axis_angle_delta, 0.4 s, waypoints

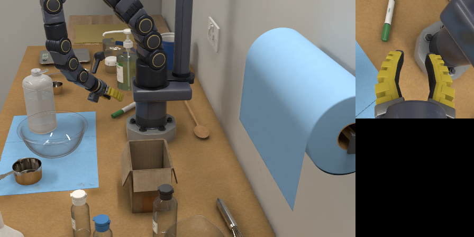R -22 -121 133, -52 57 -64, 64 76 15, 33. Camera 1265 -138 748, -87 15 -48, 16 99 3

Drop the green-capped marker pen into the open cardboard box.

position: -10.7 1.4 -8.4; rotation: -0.46 0.78 -0.43 6.6; gripper: 3.1
